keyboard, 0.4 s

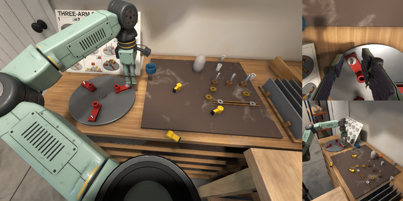R -86 387 453, 0 100 0, -8 0 -100, 36. Camera 1337, 0 78 63, 100 0 0

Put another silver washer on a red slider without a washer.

> d87 r2 s16
